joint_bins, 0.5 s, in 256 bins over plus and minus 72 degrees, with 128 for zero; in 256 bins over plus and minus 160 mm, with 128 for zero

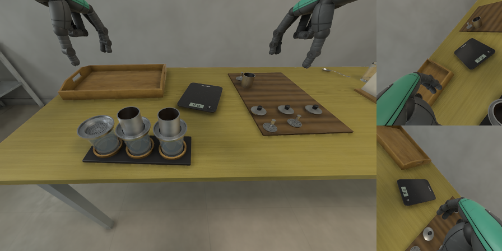R joints 130 60 -81 97 92 -80 19, 596 -235 417, 1 0 -100, 94 34 1, 74, tips 15 2 124, 24 92 125, 6 91 125, -10 40 66, -21 39 59. L joints 127 57 -76 96 90 -82 21, 599 228 420, 1 -1 -100, -94 34 -1, 74, tips 15 -2 125, 24 -91 126, 6 -92 125, -10 -40 66, -21 -39 59. Torso joints 100. Base. Head 0 24. Camera 236 3 528, 73 0 -68, 0 -100 0

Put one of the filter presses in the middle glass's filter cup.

128 128 128 128 128 128 129 198 128 128 128 128 128 128 128 128 128 128 128 128 128 128 128 128 129 128 128 128 128 128 199 128 128 128 128 128 128 128 128 128 128 128 128 128 128 128 128 173 67 129 128 128
